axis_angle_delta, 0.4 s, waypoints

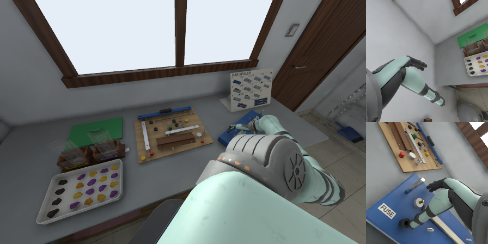R 78 -641 871, 0 0 -100, 99 -17 0, 81, tips 13 -12 103, 20 89 104, 6 90 105. L 386 326 1345, 0 0 -100, -100 0 0, 81, tips 13 10 103, 18 -89 104, 3 -90 105. Base. Head -52 44. Camera 69 -67 1449, 41 -57 -72, -79 -62 4

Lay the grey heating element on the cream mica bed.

right position: 3.5 1.0 6.0; rotation: 0.01 0.29 -0.96 2.4; thumb: 0.1 0.1 0.1; index: 0.0 0.0 0.0; middle: 0.0 0.0 0.0
left position: -0.1 0.2 0.0; rotation: -0.70 0.72 0.00 0.1
base: 0.0 0.0 0.0
